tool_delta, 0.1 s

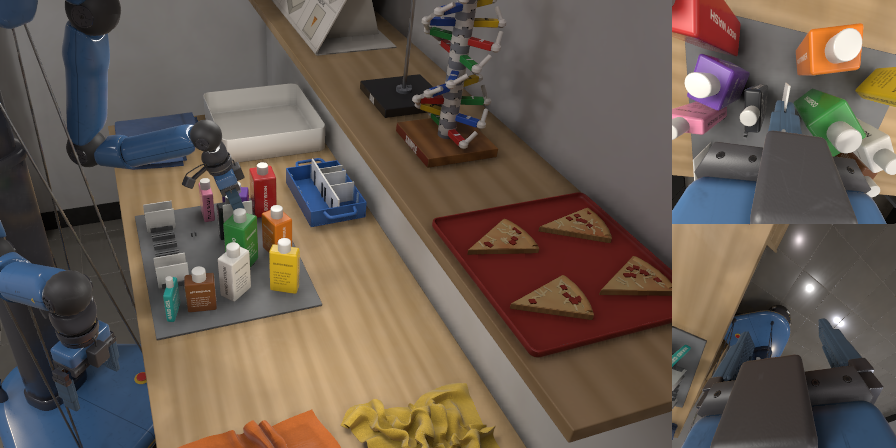R -412 981 815, 0 100 0, -44 0 -90, 94. L -217 995 1420, 28 96 9, 33 -1 -94, 2. Base. Camera 1133, 2 59 81, 100 -4 0

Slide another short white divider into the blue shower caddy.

R500500500 L553490508500500500498 B500500500
